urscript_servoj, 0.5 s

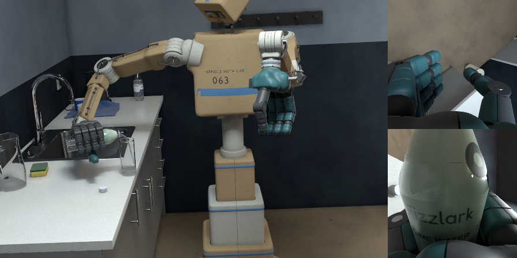R joints -38 73 90 28 47 41, 411 -569 178, 93 36 -1, 3 -5 100, 10, tips 0 -65 180, 43 -28 143, 14 -28 143, -14 -28 143, -43 -28 143. L joints 77 7 52 15 -103 166, 761 76 320, 35 -8 -93, 78 -53 34, 49, tips 0 39 180, 43 -35 184, 14 -35 184, -14 -35 184, -43 -35 184. Torso joints 627. Camera 2326 -108 772, -96 -3 -28, -2 100 -5
servoj([-0.6554, 1.2665, 1.5715, 0.4857, 0.8279, 0.7086]) # right
rq_move(238) # right
set_thumb([0.000, -0.065, 0.180]) # right
set_index([0.043, -0.028, 0.143]) # right
set_middle([0.014, -0.028, 0.143]) # right
set_ring([-0.014, -0.028, 0.143]) # right
set_little([-0.043, -0.028, 0.143]) # right
servoj([1.3428, 0.1277, 0.9058, 0.2655, -1.7978, 2.9035]) # left
rq_move(176) # left
set_thumb([0.000, 0.039, 0.180]) # left
set_index([0.043, -0.035, 0.184]) # left
set_middle([0.014, -0.035, 0.184]) # left
set_ring([-0.014, -0.035, 0.184]) # left
set_little([-0.043, -0.035, 0.184]) # left
set_torso([0.627])

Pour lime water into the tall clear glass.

servoj([-0.6716, 1.2906, 1.5842, 0.5114, 0.8208, 0.6775]) # right
rq_move(255) # right
set_thumb([0.000, -0.063, 0.180]) # right
set_index([0.043, -0.034, 0.134]) # right
set_middle([0.014, -0.034, 0.134]) # right
set_ring([-0.014, -0.034, 0.134]) # right
set_little([-0.043, -0.034, 0.134]) # right
set_ring([-0.014, -0.036, 0.184]) # left
